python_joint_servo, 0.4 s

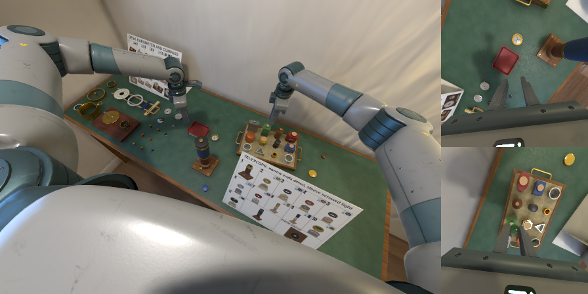R joints 71 12 -86 65 -107 82 -45, 697 -39 164, -1 0 -100, -99 -15 1, 24. L joints 83 56 -110 104 79 -67 -9, 557 360 177, 0 0 -100, -87 -50 0, 35. Torso joints 885. Base. Camera 120 25 812, 46 17 -87, 34 -94 0
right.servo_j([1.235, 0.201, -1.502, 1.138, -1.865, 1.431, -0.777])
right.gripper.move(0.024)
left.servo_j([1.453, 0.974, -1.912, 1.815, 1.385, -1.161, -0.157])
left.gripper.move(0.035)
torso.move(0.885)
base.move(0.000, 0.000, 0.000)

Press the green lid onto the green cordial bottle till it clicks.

right.servo_j([1.223, 0.165, -1.509, 1.072, -1.879, 1.401, -0.802])
right.gripper.move(0.000)
